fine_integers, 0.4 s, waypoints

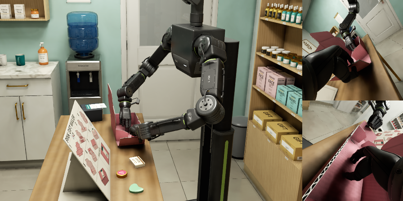R 376 -118 15, 8 0 -100, 14 99 1, 37, tips 12 14 104, 19 66 105, 5 61 104, -8 35 51, -18 34 46. L 374 99 55, 1 -45 -89, -3 89 -45, 0, tips 14 -27 90, 17 -39 90, 5 -36 56, -8 -33 51, -18 -33 46. Base. Camera 802 1561 768, -30 -90 -32, -95 31 1
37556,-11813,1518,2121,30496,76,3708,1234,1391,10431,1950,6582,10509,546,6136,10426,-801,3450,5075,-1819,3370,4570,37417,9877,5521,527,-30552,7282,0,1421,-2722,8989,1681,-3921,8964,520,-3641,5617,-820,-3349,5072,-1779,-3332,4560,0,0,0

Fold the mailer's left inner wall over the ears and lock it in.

37486,-11900,366,2077,30521,139,2172,1242,1986,10423,1952,6271,10511,549,6143,10422,-807,3457,5014,-1706,3409,4613,37545,8991,6521,506,-30588,7015,0,1630,-4030,8339,1875,-2866,8193,518,-3640,5429,-818,-3346,4840,-1781,-3432,4336,-27,5,-2
